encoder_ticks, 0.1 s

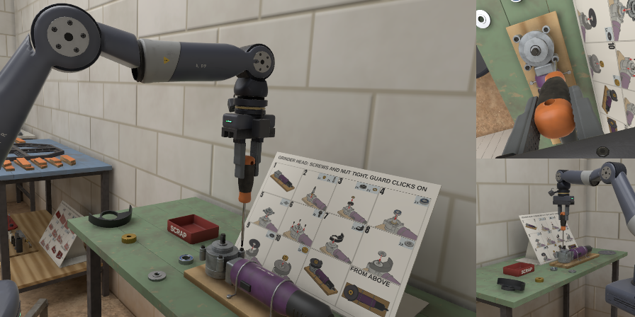R joints -8 41 44 0 94 75, 612 82 254, 1 0 -100, 92 40 1, 31. Torso joints 453. Camera 348 -617 411, 32 93 -17, 95 -32 6
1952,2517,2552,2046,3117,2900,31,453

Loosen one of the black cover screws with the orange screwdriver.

1952,2514,2557,2047,3114,3232,0,453
